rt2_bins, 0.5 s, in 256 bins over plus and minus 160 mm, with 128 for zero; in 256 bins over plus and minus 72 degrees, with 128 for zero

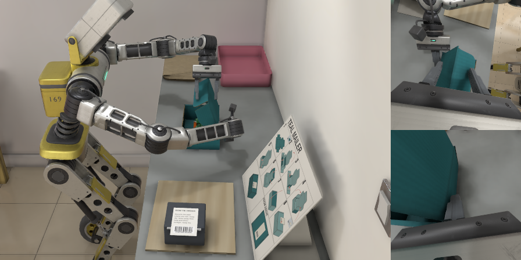R 568 -63 54, -10 81 -57, 99 12 0, 0. L 500 -48 208, -4 -50 -86, -100 8 0, 62. Base. Camera 380 -1558 1001, 4 85 -53, 100 -5 0

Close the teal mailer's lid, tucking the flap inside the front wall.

0 128 128 128 128 128 128 255 100 131 80 127 120 128 112 128 128 128
